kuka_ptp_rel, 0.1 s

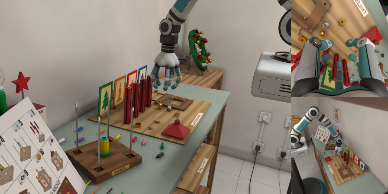R joints 16 37 111 1 33 -98, 534 -134 160, 0 1 -100, 17 99 1, 60, tips 0 -38 147, 37 -11 146, 22 31 147, -22 31 147, -36 -12 146. Torso joints 805. Base. Camera 145 988 526, 37 -87 -34, -91 -41 6

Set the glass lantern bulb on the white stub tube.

PTP_REL {A1 2.61, A2 1.36, A3 -1.55, A4 0.10, A5 0.23, A6 -2.36}
